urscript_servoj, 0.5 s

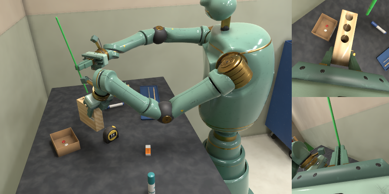R joints 105 -7 -107 42 -138 -19 -103, 683 199 366, 47 88 -2, 88 -47 -4, 4. L joints 59 3 15 84 130 155 -110, 621 273 194, 39 -33 -86, -64 -77 0, 40. Torso joints 333. Base. Camera 315 1140 752, 9 -87 -48, -100 -8 -3
servoj([1.8248, -0.1199, -1.8720, 0.7394, -2.4072, -0.3230, -1.8026]) # right
rq_move(245) # right
servoj([1.0307, 0.0523, 0.2587, 1.4632, 2.2658, 2.7030, -1.9172]) # left
rq_move(163) # left
set_torso([0.333])
set_base([0.000, 0.000, 0.0000])

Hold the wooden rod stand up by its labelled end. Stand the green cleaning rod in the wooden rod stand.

servoj([1.8186, -0.1476, -1.8951, 0.6761, -2.4133, -0.4058, -1.7693]) # right
rq_move(255) # right
servoj([1.0805, 0.1214, 0.2350, 1.3381, 2.3664, 2.7251, -2.0732]) # left
rq_move(254) # left
